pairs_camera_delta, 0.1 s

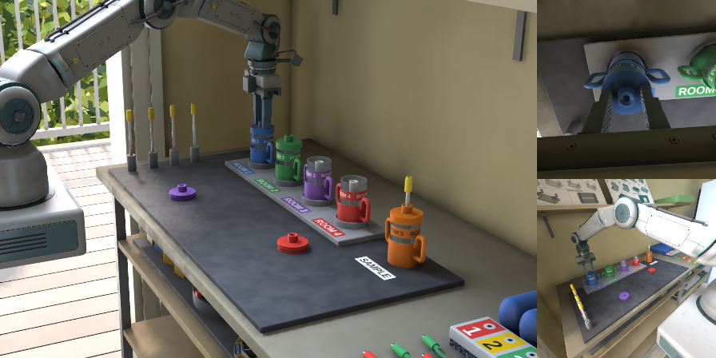R -14 -140 2008, 0 95 33, 44 29 -85, 32. Base. Camera 656, 0 -95 -33

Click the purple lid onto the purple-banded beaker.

position x=+0 y=-3 z=-1 rotation rx=+0.0 ry=+0.0 rz=-0.1 | base forward=+0 left=+0 turn_left=+0.0
